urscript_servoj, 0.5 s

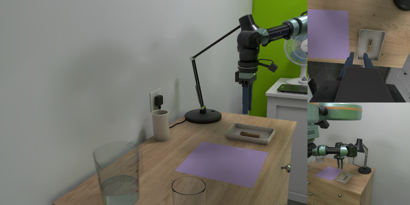R joints 69 90 -99 127 -96 83 -122, 378 -33 131, 0 0 -100, 0 -100 0, 30. Torso joints 651. Camera 80 1008 486, 53 -80 -29, -84 -54 -6
servoj([1.2058, 1.5643, -1.7293, 2.2125, -1.6710, 1.4482, -2.1273])
rq_move(159)
set_torso([0.651])

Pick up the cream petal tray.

servoj([1.2027, 1.4923, -1.8825, 2.1917, -1.8202, 1.3658, -2.1142])
